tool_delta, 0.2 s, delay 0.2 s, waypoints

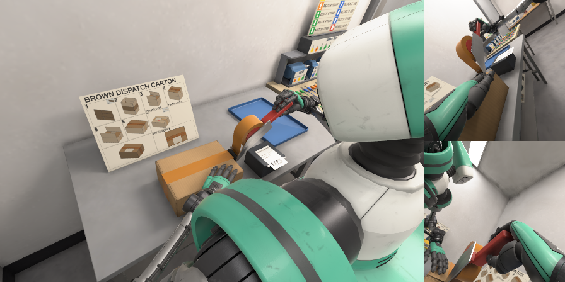R 275 436 679, -82 32 -47, -29 -95 -14, 17, tips 14 27 124, 24 58 125, 6 60 125, -10 43 56, -22 42 51. L 79 634 430, 12 95 31, -40 33 -86, 30, tips 56 -104 74, 27 -143 97, 4 -154 101, -18 -145 97, -40 -123 85. Base. Camera 692, 5 66 75, 100 -7 0

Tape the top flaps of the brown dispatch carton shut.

R500479514496500500484t507533488i497487495m499489494r500499500l500500500 L500505506495500500485t500500500i500504505m501512512r500500499l501501500 B500500500
